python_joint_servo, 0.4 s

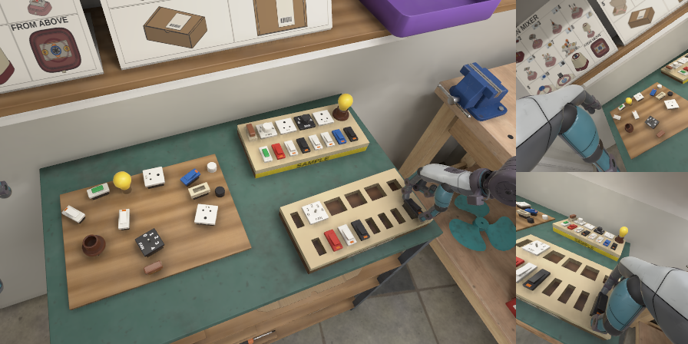R joints 104 92 -99 112 83 -39 24, 581 -499 71, -8 22 -97, 100 4 -7, 31, tips 22 22 153, 22 90 155, 9 56 79. L joints 87 62 -28 123 70 -105 44, 610 330 412, 0 0 -100, -100 0 0, 119, tips 22 14 152, 30 -130 154, 6 -130 154. Torso joints 481. Base. Camera 311 92 862, 52 -24 -82, -35 -94 5
right.servo_j([1.815, 1.607, -1.724, 1.958, 1.446, -0.675, 0.413])
right.gripper.move(0.031)
right.move_thumb(0.022, 0.022, 0.153)
right.move_index(0.022, 0.090, 0.155)
right.move_middle(0.009, 0.056, 0.079)
left.servo_j([1.519, 1.078, -0.488, 2.151, 1.223, -1.833, 0.767])
left.gripper.move(0.119)
left.move_thumb(0.022, 0.014, 0.152)
left.move_index(0.030, -0.130, 0.154)
left.move_middle(0.006, -0.130, 0.154)
torso.move(0.481)
base.move(0.000, 0.000, 0.000)

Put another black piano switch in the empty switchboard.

right.servo_j([1.806, 1.602, -1.722, 1.977, 1.335, -0.677, 0.477])
right.gripper.move(0.016)
right.move_thumb(0.023, 0.043, 0.149)
right.move_index(0.025, 0.071, 0.150)
left.servo_j([1.520, 1.077, -0.489, 2.149, 1.222, -1.833, 0.766])
